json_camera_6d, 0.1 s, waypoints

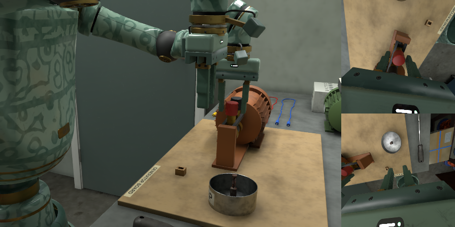R 66 -27 614, 0 96 30, -38 27 -88, 26. L 154 -15 815, -2 96 29, -95 -10 28, 43. Base. Camera 383, 1 -96 -29
{"right": {"position": [0.066, -0.027, 0.614], "rotation": [0.925, 0.117, -0.361, -0.379, 0.273, -0.884], "gripper": 0.026}, "left": {"position": [0.154, -0.015, 0.815], "rotation": [-0.301, 0.269, -0.915, -0.953, -0.102, 0.284], "gripper": 0.043}, "base": [0.000, 0.000, 0.000]}

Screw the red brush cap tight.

{"right": {"position": [0.066, -0.027, 0.614], "rotation": [0.927, 0.117, -0.356, -0.375, 0.270, -0.887], "gripper": 0.026}, "left": {"position": [0.153, -0.015, 0.814], "rotation": [-0.286, 0.271, -0.919, -0.958, -0.099, 0.269], "gripper": 0.043}, "base": [0.000, 0.000, 0.000]}
